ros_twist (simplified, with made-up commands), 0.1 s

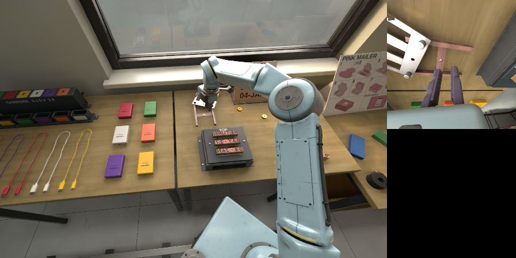R 440 486 70, -9 -8 -99, -36 -92 11, 19. Base. Camera -4 229 628, 45 35 -82, 62 -78 0

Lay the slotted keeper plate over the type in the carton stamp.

twist: {linear: {x: 0.051, y: 0.010, z: -0.009}, angular: {x: -0.08, y: -0.15, z: -1.23}}
gripper: {position: 0.019}
cmd_vel: {linear: {x: 0.000, y: 0.000}, angular: {z: 0.00}}
